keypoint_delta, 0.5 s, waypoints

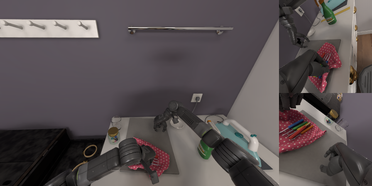R 147 538 478, 14 99 -2, -98 14 16, 17, tips 15 25 124, 15 69 125, 6 43 74, -10 40 66, -21 39 60. L 38 535 253, -6 100 -5, -72 -8 -69, 0, tips 13 -40 126, 18 -49 125, 6 -45 63, -10 -43 56, -22 -42 51. Base. Camera 821, 0 45 90, 100 0 0

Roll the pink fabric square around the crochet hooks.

R500500500496501501505499499t500500500i500500500m500500500r500501499l500500500 L505520485496498494496499494t504480493i502516493m500500500r500500500l501501501 B500500500
